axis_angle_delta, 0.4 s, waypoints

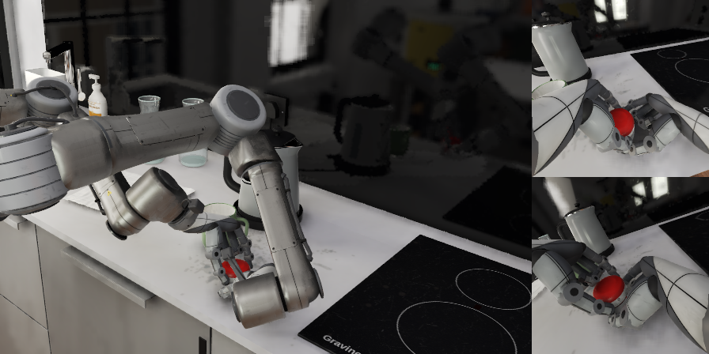R 436 -404 21, 32 75 -57, 92 -39 0, 36, tips 13 15 134, 18 86 136, 7 48 68, -11 46 60. L 437 -400 52, -8 -46 -88, -98 18 0, 35, tips 13 -16 134, 17 -86 135, 7 -47 78, -11 -44 69. Camera -430 -835 661, 84 37 -39, 42 -91 5

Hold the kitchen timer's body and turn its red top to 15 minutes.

right position: 0.0 0.0 0.0; gripper: 2.1; thumb: 0.2 2.9 -0.6; index: 0.2 -2.9 -0.6; middle: 0.0 -0.1 0.0; ring: 0.0 -0.1 0.1
left position: 0.0 0.0 0.0; rotation: 0.04 0.08 -1.00 0.5; gripper: 1.9; thumb: 0.2 -2.9 -0.6; index: 0.2 2.8 -0.6; middle: 0.0 0.0 -0.5; ring: 0.0 0.0 -0.4
